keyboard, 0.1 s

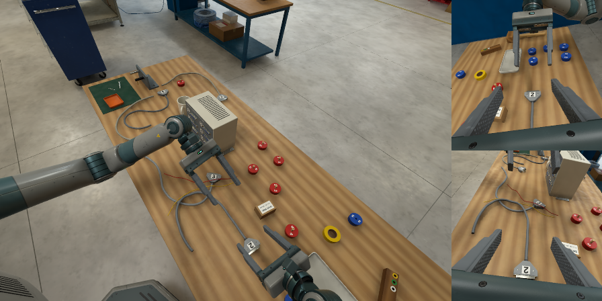R 118 698 214, -43 54 72, 84 -5 54, 92. L 25 627 340, 60 53 -60, -73 7 -68, 90. Camera 878, 3 77 63, 100 -4 0

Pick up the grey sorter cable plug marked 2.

R> d6 f21 k1 q1 L> d12 f11 s9 e2 j1
